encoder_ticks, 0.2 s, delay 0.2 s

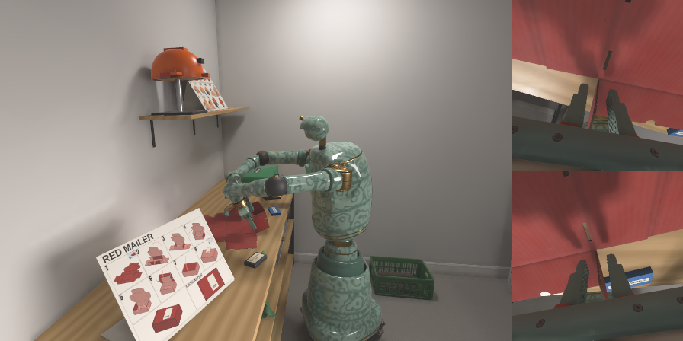R joints 104 21 -106 76 -100 112 15, 493 -118 44, -47 0 -88, 0 -100 0, 26. L joints 105 21 -108 77 -98 110 15, 492 118 44, -46 0 -89, -1 -100 1, 26. Torso joints 225. Base. Camera 562 1565 668, -6 -97 -23, -100 7 -3
3234,2287,841,2916,914,3327,2222,26,3247,2290,823,2926,938,3301,2219,26,225,0,0,2048

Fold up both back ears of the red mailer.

3261,2322,866,2915,841,3208,2256,49,3273,2323,846,2919,865,3186,2249,49,226,0,0,2048
